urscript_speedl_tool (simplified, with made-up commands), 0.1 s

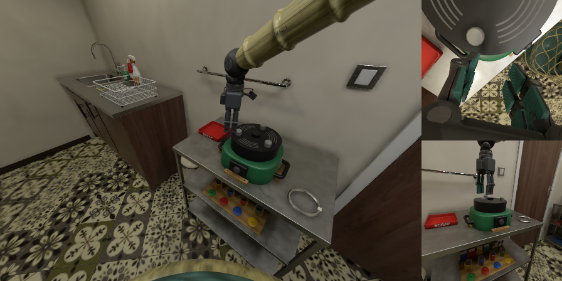R 85 304 516, -1 100 -1, -17 -1 -98, 48. Camera 529, 0 60 80, 100 0 0

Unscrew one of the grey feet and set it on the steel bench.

speedl(in_tool([0.102, -0.153, 0.020, -0.02, -0.01, 2.05]), a=5)
rq_move(146)
